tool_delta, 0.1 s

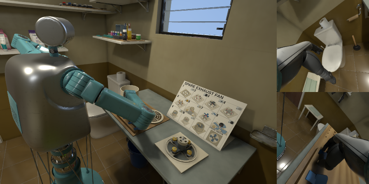R -114 600 893, 0 100 0, -59 0 81, 6, tips 17 31 106, 18 60 108, 6 43 74. L -540 470 1222, 0 100 0, -28 0 -96, 96, tips 15 12 123, 21 -106 124, 4 -106 125. Base. Camera 627, 2 42 91, 100 -4 0

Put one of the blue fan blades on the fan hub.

R500500499500500500494t500506496i501494496m500500498 L500500500
